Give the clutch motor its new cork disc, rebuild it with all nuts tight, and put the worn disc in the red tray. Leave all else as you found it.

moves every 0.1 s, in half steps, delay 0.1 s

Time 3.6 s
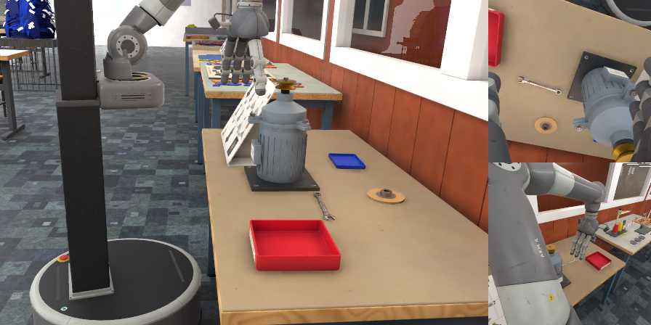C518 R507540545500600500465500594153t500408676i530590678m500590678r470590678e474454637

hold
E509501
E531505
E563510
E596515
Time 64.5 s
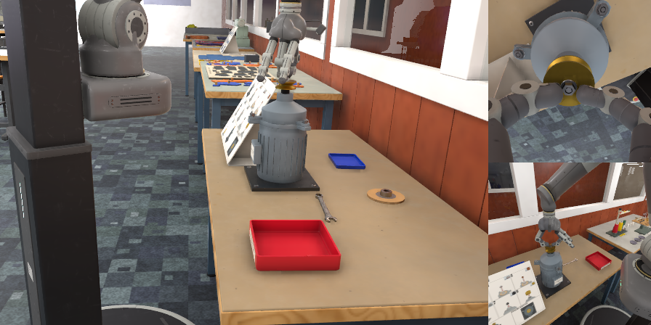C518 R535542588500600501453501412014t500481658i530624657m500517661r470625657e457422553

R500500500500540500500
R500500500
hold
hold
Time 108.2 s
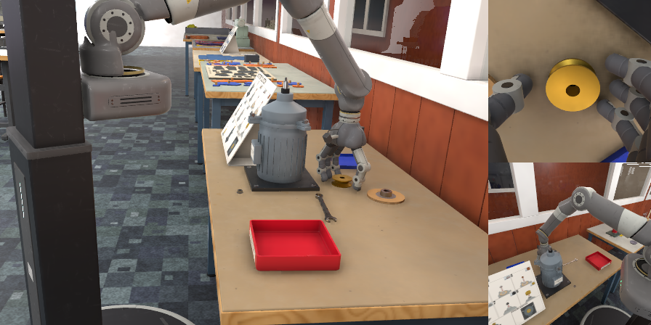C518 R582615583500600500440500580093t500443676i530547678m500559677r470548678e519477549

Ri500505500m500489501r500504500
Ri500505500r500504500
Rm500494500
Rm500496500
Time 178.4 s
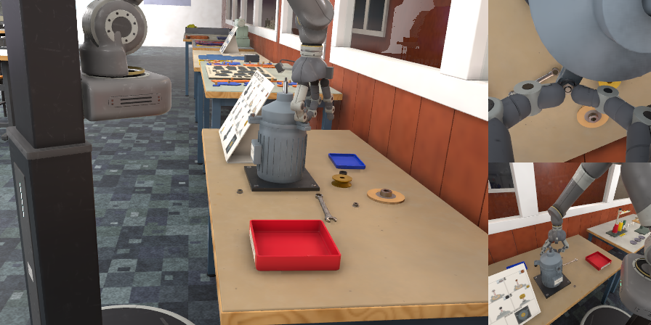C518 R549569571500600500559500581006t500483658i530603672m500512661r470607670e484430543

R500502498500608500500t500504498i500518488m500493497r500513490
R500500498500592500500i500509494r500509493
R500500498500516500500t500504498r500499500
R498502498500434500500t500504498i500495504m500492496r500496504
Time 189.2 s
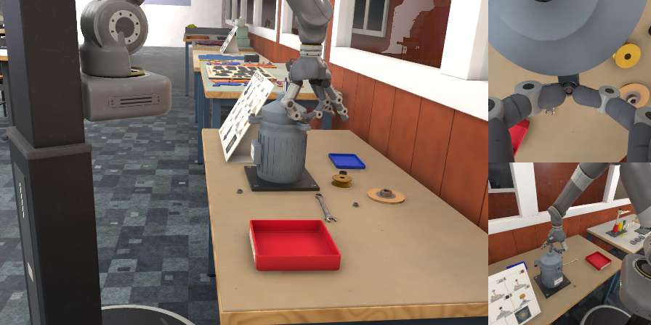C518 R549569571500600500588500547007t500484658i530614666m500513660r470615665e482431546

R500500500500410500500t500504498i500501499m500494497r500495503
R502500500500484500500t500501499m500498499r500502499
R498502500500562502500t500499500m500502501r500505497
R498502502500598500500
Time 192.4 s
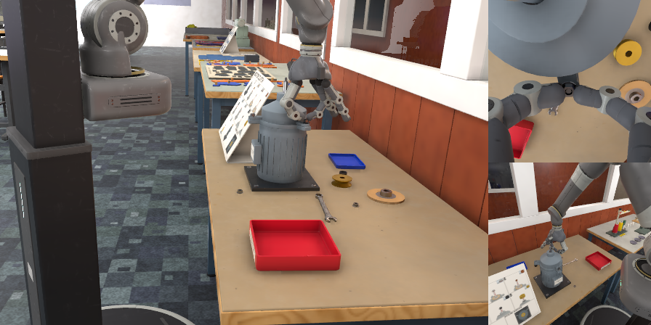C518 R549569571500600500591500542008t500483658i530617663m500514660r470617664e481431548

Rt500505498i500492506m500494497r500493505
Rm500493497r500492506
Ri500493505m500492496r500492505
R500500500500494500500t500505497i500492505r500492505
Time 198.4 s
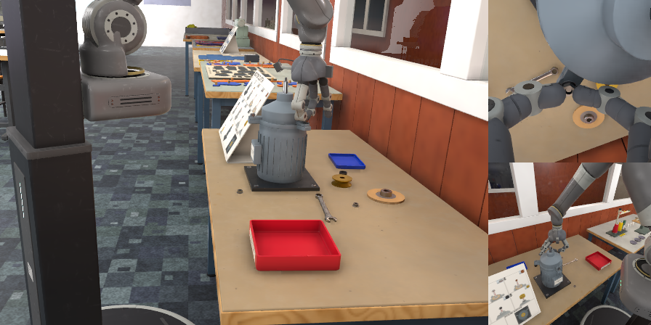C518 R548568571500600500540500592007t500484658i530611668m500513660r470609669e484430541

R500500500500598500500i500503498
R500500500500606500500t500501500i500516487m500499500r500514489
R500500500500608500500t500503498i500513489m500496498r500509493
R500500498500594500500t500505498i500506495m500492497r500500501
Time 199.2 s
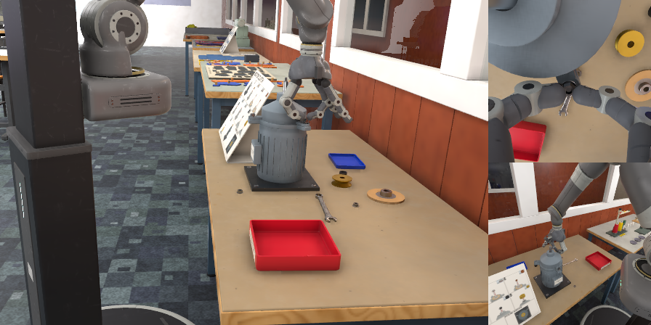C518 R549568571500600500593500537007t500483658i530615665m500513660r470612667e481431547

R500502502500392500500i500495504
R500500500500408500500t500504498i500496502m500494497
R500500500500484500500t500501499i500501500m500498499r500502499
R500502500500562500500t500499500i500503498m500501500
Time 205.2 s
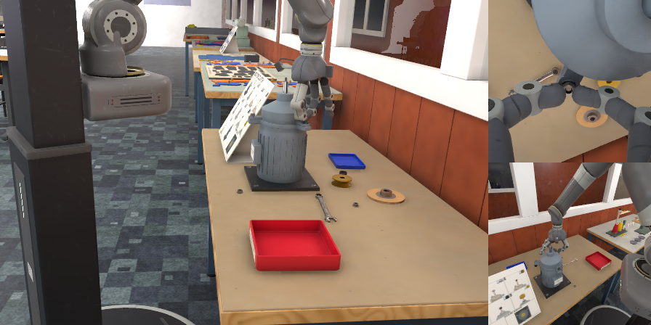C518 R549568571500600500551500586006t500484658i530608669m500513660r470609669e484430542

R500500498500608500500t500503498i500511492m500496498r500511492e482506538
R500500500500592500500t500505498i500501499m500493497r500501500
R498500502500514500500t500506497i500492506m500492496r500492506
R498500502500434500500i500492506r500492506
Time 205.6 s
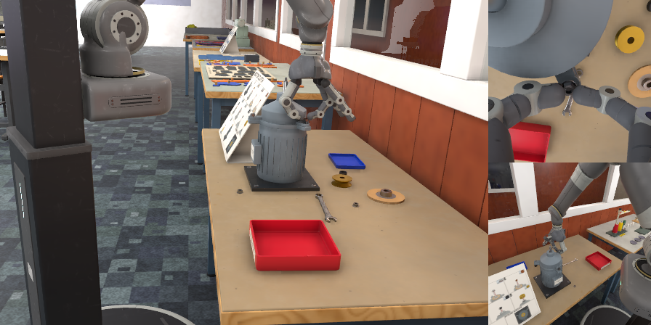C518 R549568570500600500599500516007t500483658i530621660m500513660r470621660e480431549

R500500502500398500500i500492505r500492506
R500500502500392500500i500492505r500492505
R500500502500394500500i500492505r500492505
R500500500500410500500t500504498m500494497r500496503
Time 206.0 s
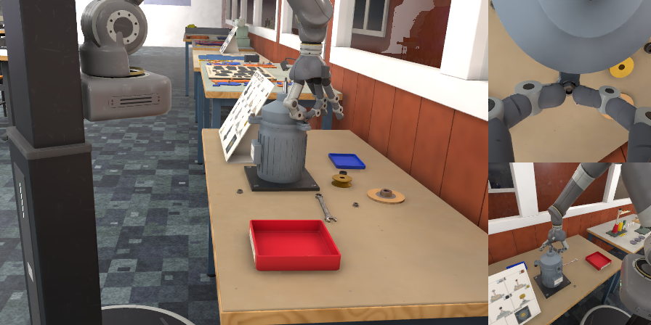C518 R549568571500600500570500572007t500484658i530610668m500513660r470611668e483430544

R500500500500486500500t500501499i500501499m500498499r500503498
R500500500500564500500t500499500i500505497m500501500r500506497
R500502500500598500500
R500502500500606500500t500501500i500517488m500499500r500517487
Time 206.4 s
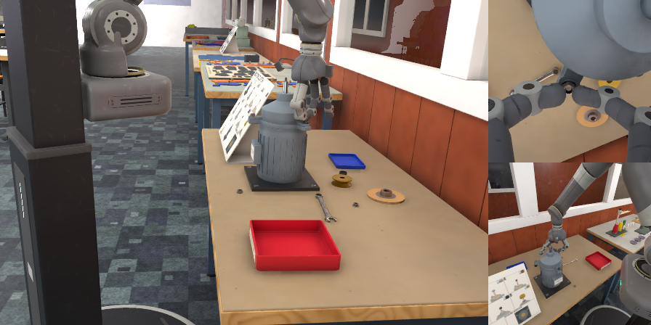C518 R549568571500600500559500581007t500483658i530608669m500513660r470608670e483430543

R500500498500608500500t500503499i500512491m500495498r500512490
R500500498500592500500t500504498i500503497r500505496
R500500500500516500500i500496503m500494497
R500500500500434500500t500504498i500492506m500493497r500498502
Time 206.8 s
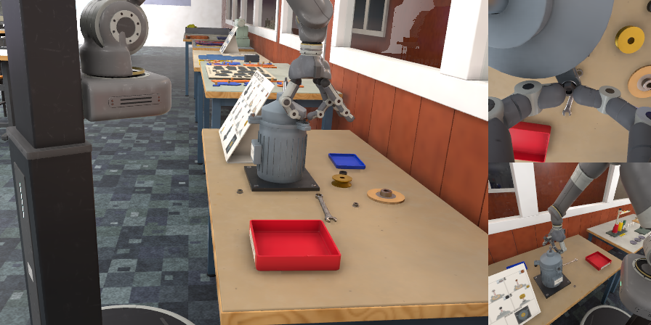C518 R549568571500600500599500516007t500484658i530620661m500514660r470618663e480431549

R500500500500398500500i500492505r500498502
R500500500500392500500t500505497i500492505m500492496r500497502
R500500500500394500500i500492505r500495504
R500500500500412500500t500504498m500494497r500497502
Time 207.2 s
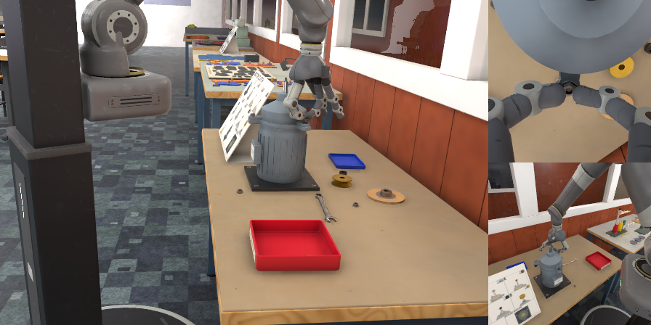C518 R549568571500600500576500564007t500484658i530612667m500513660r470615665e483430543

R500500500500486500500t500501499i500501500m500498499r500503498
R502500500500564500500t500499500i500504497m500501500r500505497
R500500500500598500500
R500500500500606500500t500501500i500516488m500499500r500512490
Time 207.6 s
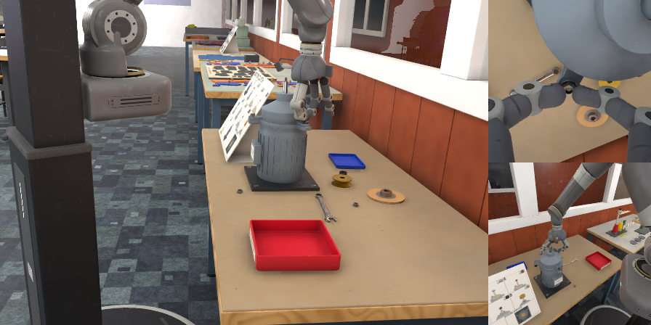C518 R549568571500600500559500581007t500483658i530609669m500513660r470613667e483430542

R500500498500606500500t500503498i500512492m500496498r500509492
R500500500500594500500t500504498i500504498m500494497r500505496e485504533
R500500500500522500500i500492506r500497502
R500500500500444500500t500505498i500492506m500493497r500492506
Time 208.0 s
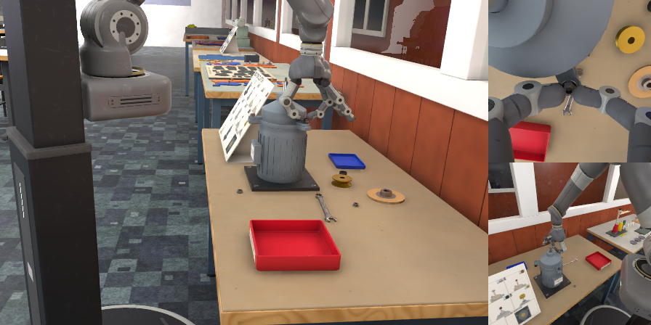C518 R549568570500600500599500515007t500483658i530621660m500513660r470621660e480431549

R500498500502410500500i500492506r500492506
R500498502500408500500i500492505m500492496r500492506
R500498502500412500500t500505497i500492505r500492505
R500496502500420500500i500492505r500492505
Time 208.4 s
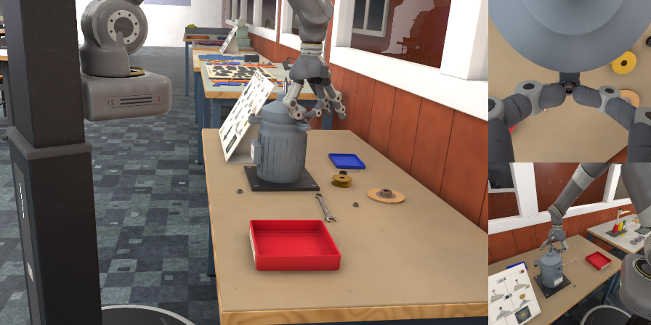C518 R549568570500600500576500565007t500484658i530611668m500513660r470613666e482430544

R500496500500440500500i500492505r500492505
R500498500500458500500i500492504r500492505
R500500500500478500500r500492504
hold
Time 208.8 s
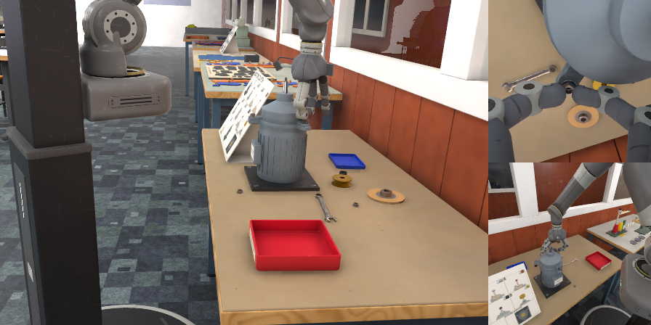C518 R549567571500600500540500592006t500484658i530604672m500513660r470605671e484430540

Ri500492504
Ri500491504r500496502
R492500499
R492494499t500504498m500494497r500497501
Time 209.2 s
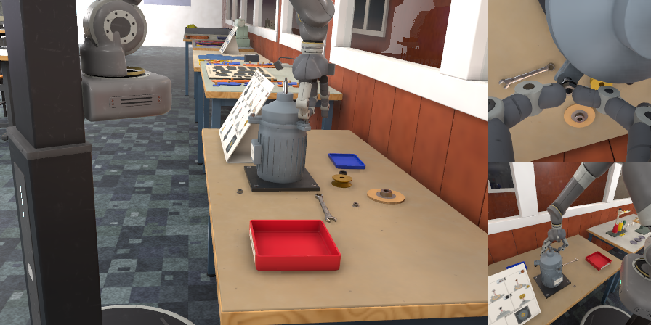C518 R549567571500600500536500593006t500484658i530604672m500513660r470598675e484430540

R492486497t500503498i500494504m500495498r500500499
R494474497i500496502m500496498r500504498
R500468496502498500500i500499501r500507497
R513480493502500500500t500502499i500502499m500497498r500508496
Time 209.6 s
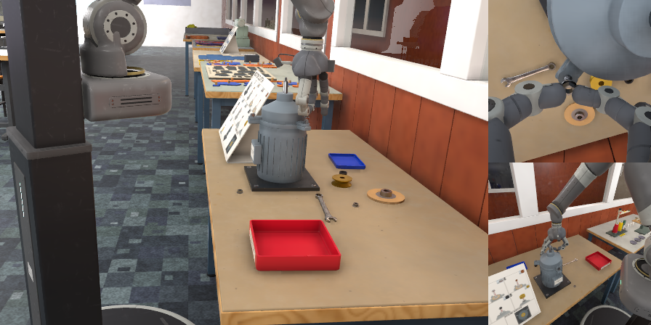C518 R549565571500600499536501593006t500484658i530603672m500513660r470595676e482428540

R529498491500502500500i500505497r500508496
R547522488500504500500i500506496r500507496
R560538486500506500500i500506497m500497499r500506496
R566554482500510500500i500505497r500505497
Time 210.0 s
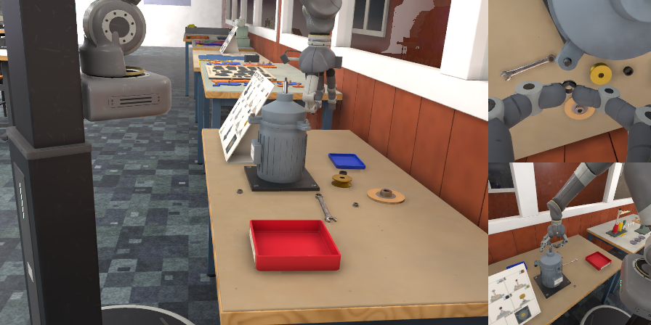C518 R555563569500600500537500593006t500484658i530605671m500513660r470605671e485430539

R572564483500512500500i500504498
R570572483500512500500r500503498
R564576484502512498500i500502499r500502499
R556582485502512498500i500501499r500502499
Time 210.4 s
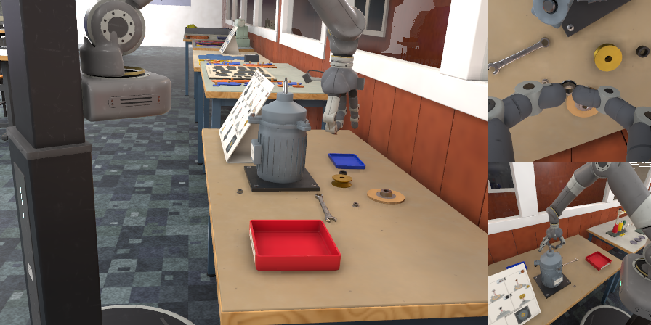C518 R569575566499600500544501590006t500484658i530610668m500513660r470610668e500443541

R549586487500512498500
R539592492500512498500i500501499
R529594493500512496500
R516590496500510496500
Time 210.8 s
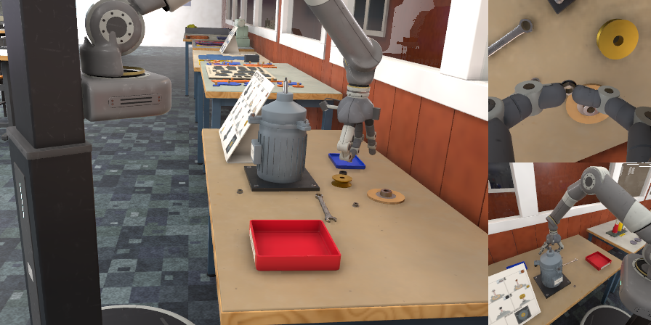C518 R581596563499600500552501585006t500484658i530612667m500513660r470612667e512460543

R508582499500508498500
R504564500
R502544500
R498528500
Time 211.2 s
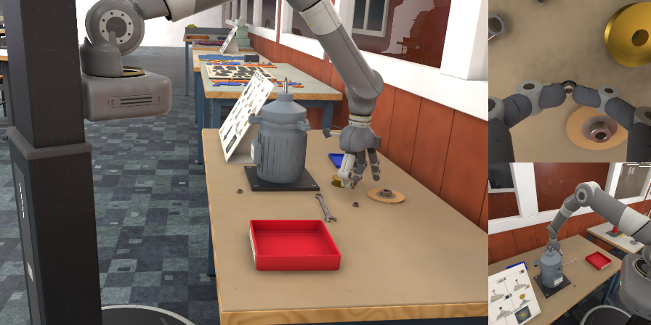C518 R584614562499600500557501582006t500484658i530612667m500513660r470612667e519473544

R498518500t500501499m500498499
R500508502t500501500m500499500
Rt500499500m500501500
R500502500t500497500m500502500
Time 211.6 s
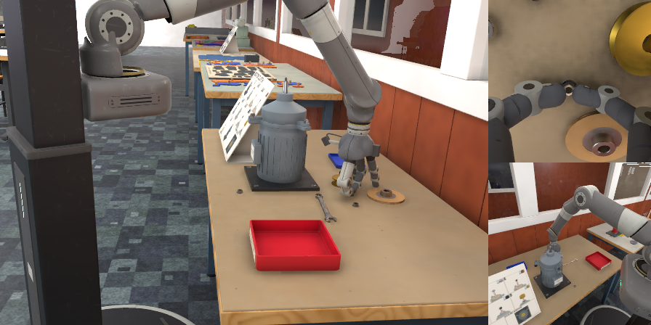C518 R584618562500600500557500582006t500484658i530612666m500513660r470612667e520476544

R500502500500500500500t500496500m500504500
Rt500495500m500505500
R500500502t500493500i500506496m500508500r500506496
Ri500509493r500510492
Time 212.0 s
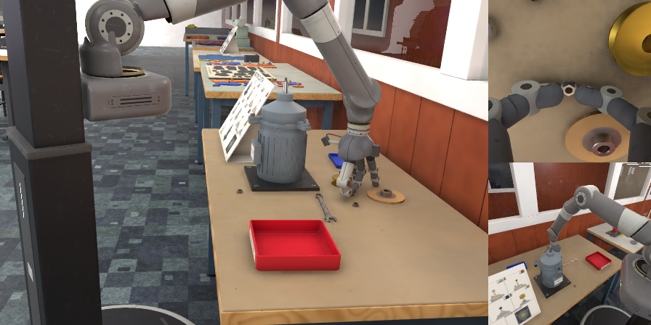C518 R584618562501600501557499582012t500481658i530612666m500516660r470612667e520476544

R500500500i500510492r500511491
R500500498i500507494r500506495
hold
Ri500502498r500503497
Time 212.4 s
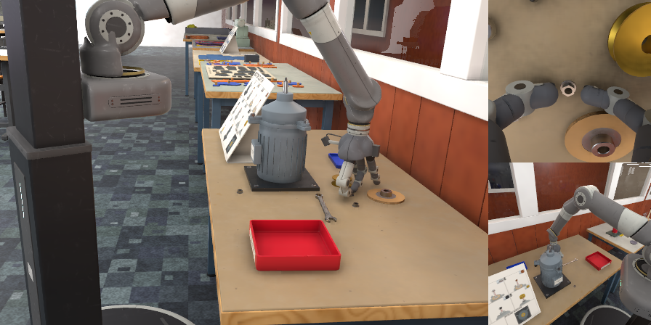C518 R584619562500600500557500582024t500476658i530622659m500522660r470622660e520476544

hold
hold
R500476500
R500448500500498500500i500501500
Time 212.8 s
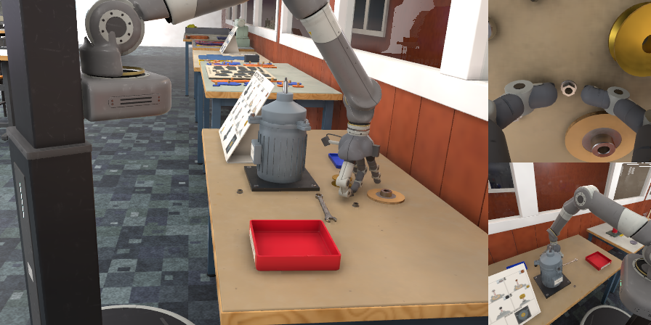C518 R584619562500600500557500582024t500475658i530624657m500522660r470624658e520476544

R500424500500494500500
R498412500500490500500
R500404498500488502500e470440495
R500400498500486502500e469442493
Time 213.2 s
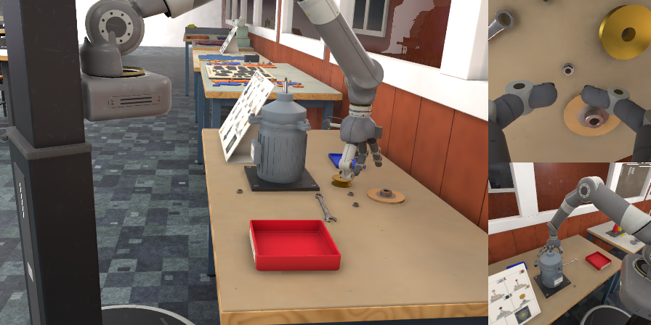C518 R584606562501600501555499584024t500475658i530625656m500522660r470624657e515465543

R500398500500486502500
R500398500500486502500
R496400500500486502500
R490402499498486500500
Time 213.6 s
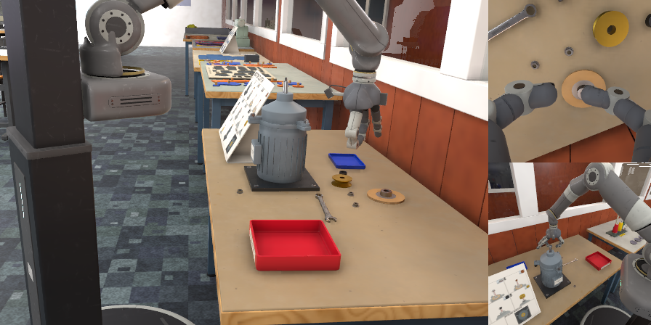C518 R584583562500600501545499589024t500475658i530625657m500522660r470624657e508452540

R476404500498484500500
R462408500500484502500
R446420499500484502500
R432434502500484502500
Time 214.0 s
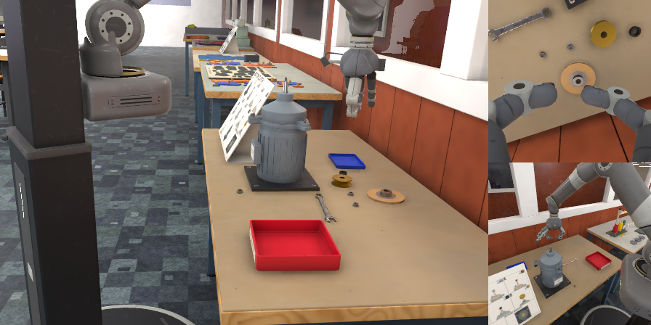C518 R579559562501600501533499594024t500475658i530625657m500522660r470624657e497439536

R417448508500484502500
R409460511500484502500
R406470515498484502500
R406476521498484502500
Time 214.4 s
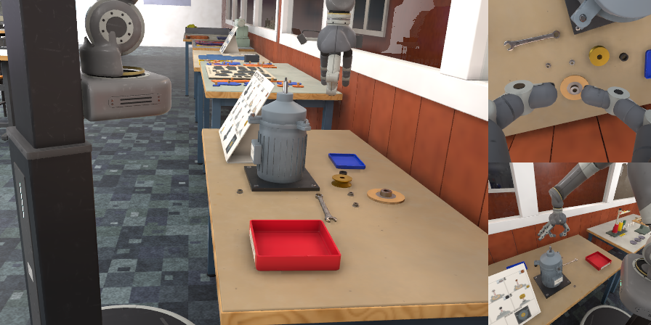C518 R561547563501600501521499598024t500475658i530625657m500522660r470624657e482426533

R405478527500484502500
R407478531500484502500
R408478537500484502500
R409482544500486502500
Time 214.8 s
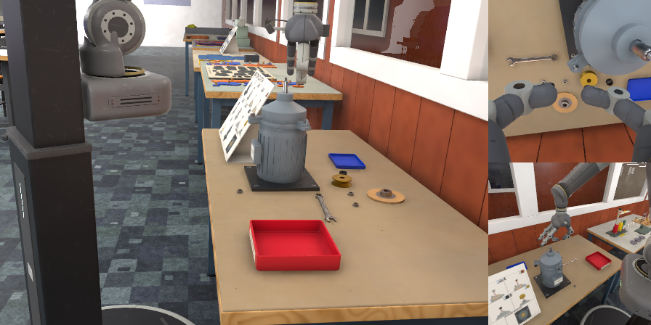C518 R540541568501600501508499600024t500475658i530625657m500522660r470624657e466418530

R415492546500486502500
R423504545500488502500
R438522542500488502500
R450540537500488502500
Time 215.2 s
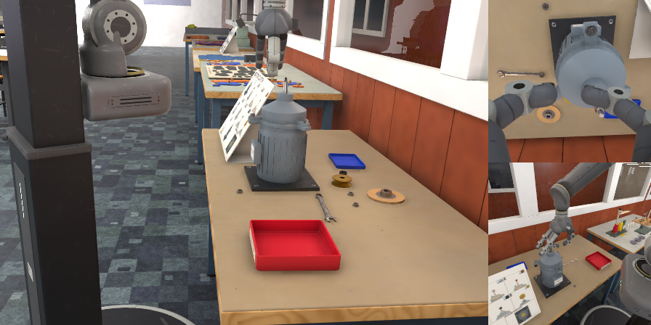C518 R523539577501600501498499600024t500475658i530625657m500522660r470624657e456415529

R461558530500490502500
R474568522500492500500
R485566511500492500500
R493554505502492500500
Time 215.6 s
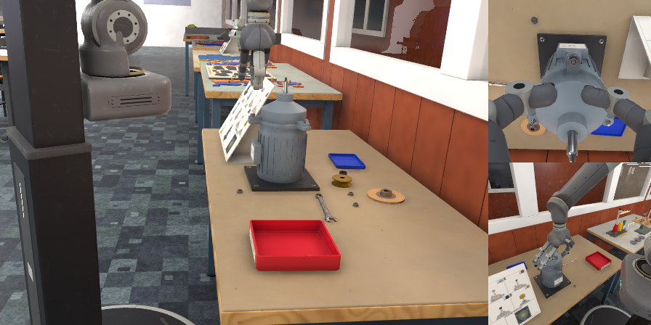C518 R513549585500600500490500600024t500475658i530625657m500522660r470624657e459417534

R498530502
hold
hold
hold
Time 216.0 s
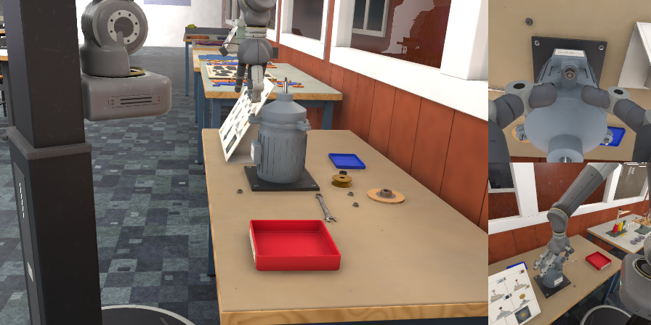C518 R512559586500600500486500599024t500475658i530625657m500522660r470624657e463419537

hold
R502520500
R502538500500502500500
R502540502
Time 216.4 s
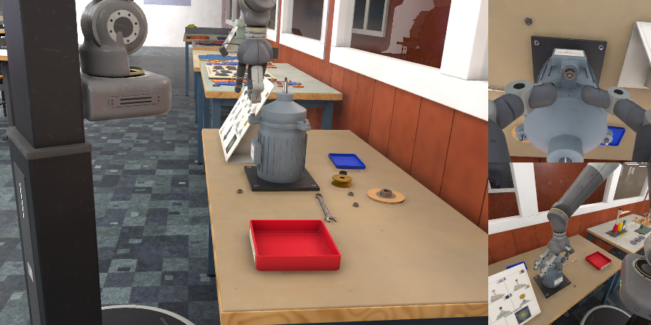C518 R512559586500600501486499599024t500475658i530625657m500522660r470625657e464419537

R500530502
R498522500500500500500
R500518500
hold
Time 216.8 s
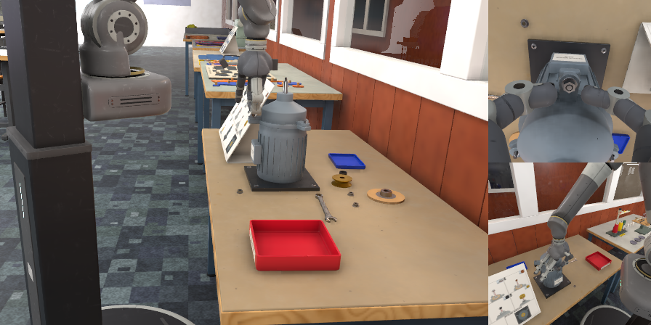C518 R512568586500600500487500599024t500475658i530625657m500522660r470625657e469422541

R500502500
Rt500505500m500495500
hold
Rt500505500m500495500
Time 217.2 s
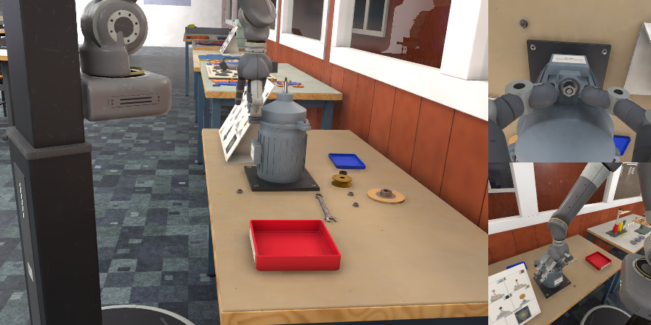C518 R512569586500600500487500599023t500475658i530625657m500522660r470625657e470422541

Rt500504500m500494500
Rt500503500m500495500
Rt500503500m500494500
Rt500504500m500494500
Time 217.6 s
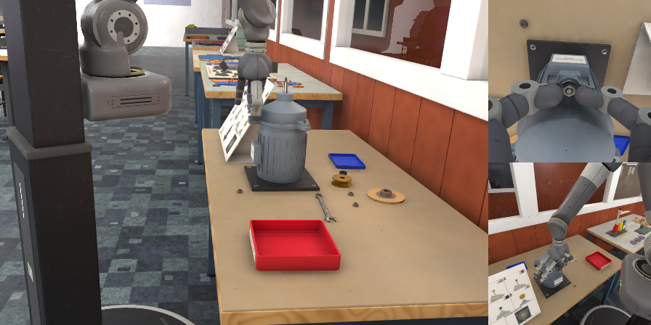C518 R512569586500600500487500599011t500481658i530625657m500515661r470625657e470422541

Rt500504499m500499499
Rt500505499m500500499
Rt500500499m500497498
Rt500501498i500498502m500493497r500497503
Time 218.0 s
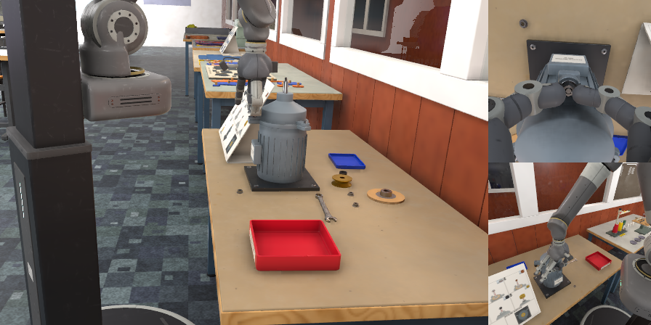C518 R512569586500600500487500599006t500484658i530625657m500513661r470625657e470422541

Ri500495504m500492497r500493506
Rt500502499i500494505
Ri500494505r500494505
Rt500503498i500492506m500493496r500493506
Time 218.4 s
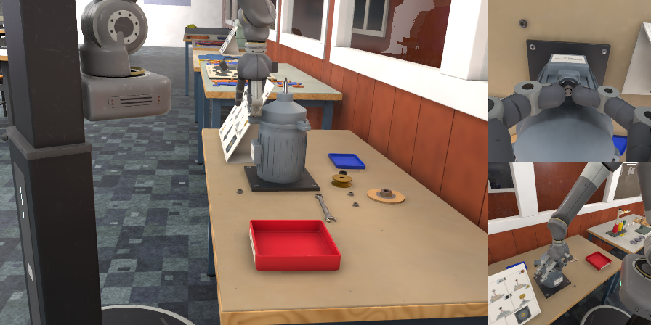C518 R512569586500600500487500599006t500483658i530620661m500512660r470619662e470422541

Rt500504498i500492506m500492496r500492506
Ri500492506m500491496r500493505
R500500498500496500500t500505497i500492505m500490495r500495503
R500500498500468500500i500492505r500495503
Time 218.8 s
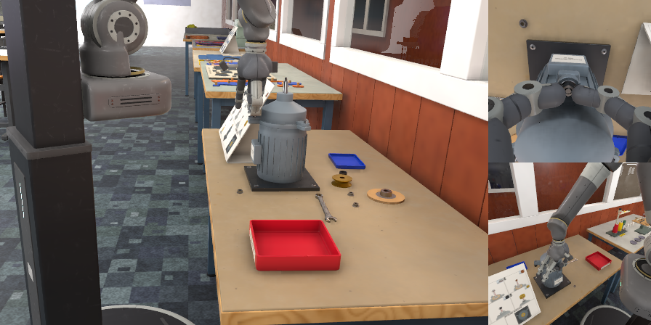C518 R512569586500600500487500599006t500483658i530612667m500512660r470611668e470422541

R500500498500436500500i500493504r500494504
R500500498500422500500i500492504r500493504
R500500498500434500500t500504498i500495502m500492496r500496502
R500500498500498500500t500501499i500501500m500497499r500501499
